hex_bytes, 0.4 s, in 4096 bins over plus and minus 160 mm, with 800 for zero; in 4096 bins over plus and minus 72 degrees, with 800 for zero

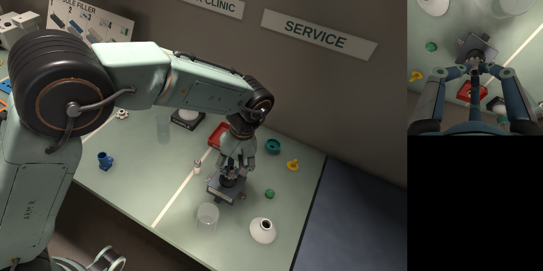R 125 596 416, 1 100 0, -87 0 50, 16, tips 0 -17 146, 13 7 146, -14 8 145. Base. Camera 1526, 6 75 66, 100 -8 0

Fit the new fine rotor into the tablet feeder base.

80F8108447FA805800FC6800800800800800800800800800800800800
